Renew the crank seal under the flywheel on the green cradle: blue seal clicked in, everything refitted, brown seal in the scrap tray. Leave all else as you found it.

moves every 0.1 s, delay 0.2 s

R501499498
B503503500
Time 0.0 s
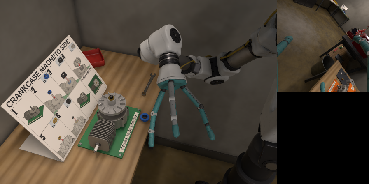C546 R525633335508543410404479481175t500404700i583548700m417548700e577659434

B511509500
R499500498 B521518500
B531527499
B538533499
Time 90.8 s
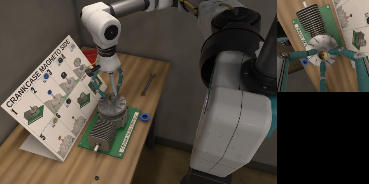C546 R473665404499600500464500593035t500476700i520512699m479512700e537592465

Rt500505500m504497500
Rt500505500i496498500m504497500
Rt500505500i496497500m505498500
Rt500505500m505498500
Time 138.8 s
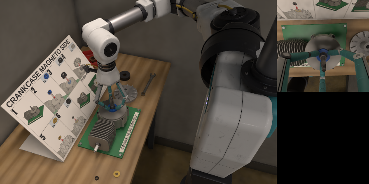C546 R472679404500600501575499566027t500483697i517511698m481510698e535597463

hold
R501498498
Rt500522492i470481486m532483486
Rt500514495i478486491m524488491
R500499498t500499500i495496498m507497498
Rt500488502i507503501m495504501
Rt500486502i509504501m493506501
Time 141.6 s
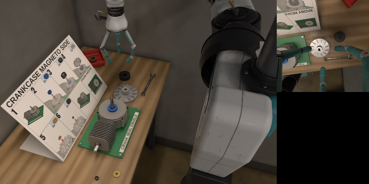C546 R479656457500600501583499555070t500459700i536520700m464520699e567583467

R505551535501502501500
R503558520e497508500
R502558509e494509500
R502551502e493510500
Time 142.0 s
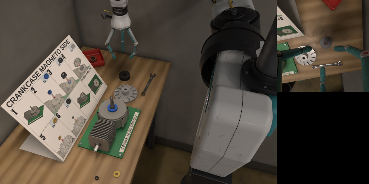C546 R481671473501600500586499552070t500459700i536520700m464520699e568585467

R501541499e492510500
R501525498e495506500
hold
hold
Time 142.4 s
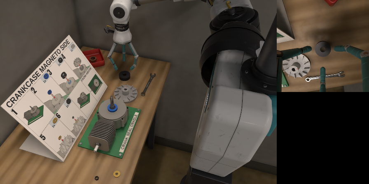C546 R481688475500600501586499552070t500459700i536520700m464520699e566588467

hold
R500499499500500500500
hold
hold
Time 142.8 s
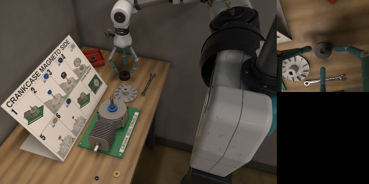C546 R481690475500600501586499552070t500459700i536520700m464520699e566588467

R501508499
R501517499
R500524499
R500524499
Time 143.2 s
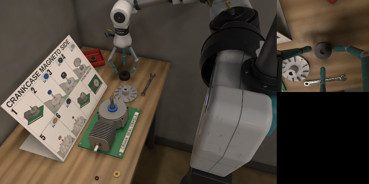C546 R481691475500600501586499552070t500459700i536520700m464520699e565589467

R500520499
R501515499
hold
R501503498
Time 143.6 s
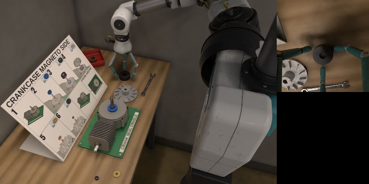C546 R481700475500600501586499552070t500459700i536520700m464520699e563592467

hold
Rt500503500i497499500m502499500
Rt500505500i496498500m504498500
Rt500505500i496498500
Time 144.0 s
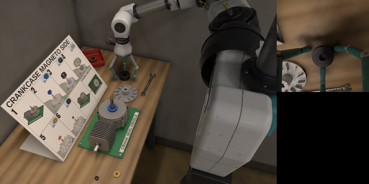C546 R481701475500600501586499552070t500459700i536520700m464520699e562592467

Rt500505500i496497500m504498500
Rt500506500i496497500m504498500
Rt500506500i496497500m504498500
Rt500506500i495498500m504497500
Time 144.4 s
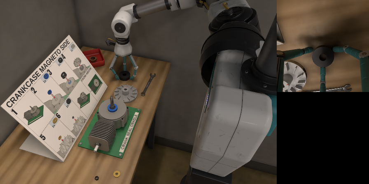C546 R481701475500600501586499552059t500465700i531518700m469518699e562592467

Rt500505499i494497499m506496499
Rt500512497i484490496m516490496
Rt500520494i474484492m526485492
Rt500521494i473483491m527484491
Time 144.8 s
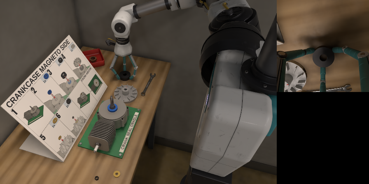C546 R481701475500600501586499552054t500469700i529517700m470518700e562592467

hold
hold
R500491499
R500482499
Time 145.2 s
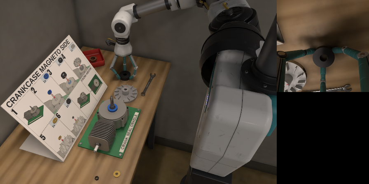C546 R481701475500600501586499552051t500470699i528517700m471517699e562592467

R500469499
R501459498
R501448498
R501440498
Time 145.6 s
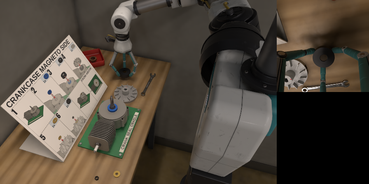C546 R481693475500600501586499552051t500470699i528517700m471517699e565589467

R500435497
R499435492
R498439482t500519495m527485492
R497445469
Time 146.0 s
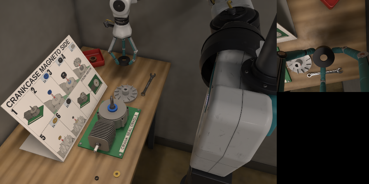C546 R481669474499600501586500552051t500470699i528517700m471517699e569585467

R495458455
R494471444
R493485437
R493492434e482501502
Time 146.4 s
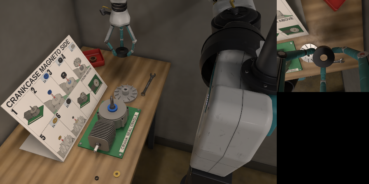C546 R479657461500600501586500552051t500470699i528517700m471518699e568583467

R493497433e479501502
R493498433
R493499433
R493499433
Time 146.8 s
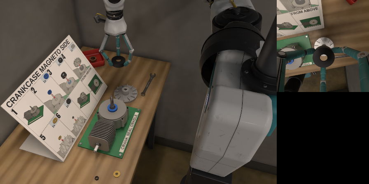C546 R477655439500600502586499552051t500470699i528517700m471518699e560584467

R493499434
R493499436
R494502443
R495506453
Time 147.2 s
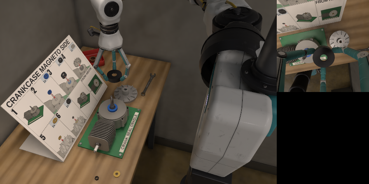C546 R474655416500600502586499552051t500470699i528517700m471518699e545587467

R497511468i473484491
R499513482499500500500
R500510492
hold
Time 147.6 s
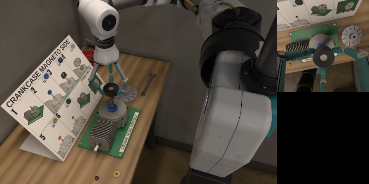C546 R472659404500600501586499552051t500470699i528517700m471518699e535590464

hold
hold
hold
R500501499
R500503499
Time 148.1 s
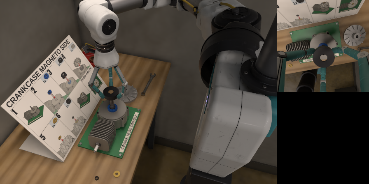C546 R472660403500600501586500552051t500470699i528517700m471518699e535591464

R500508499
R501512499
R501517498e504504500
R501522498e504504500
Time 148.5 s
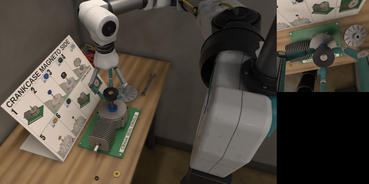C546 R472663404500600501586500552051t500470699i528517700m471518699e535592464

R500524498
R500525499
R500525499t500518495m528485491
R501524498
